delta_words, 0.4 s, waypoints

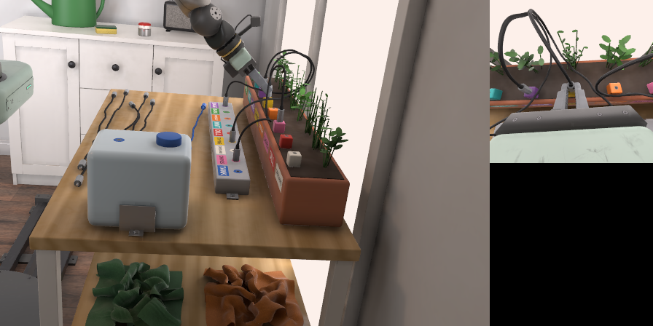R 86 324 1322, 72 69 8, 12 -1 -99, 13. Base. Camera 470, 4 37 93, 100 -10 0

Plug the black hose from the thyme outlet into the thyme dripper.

R down 27 tipleft 3 close 13 B500500500
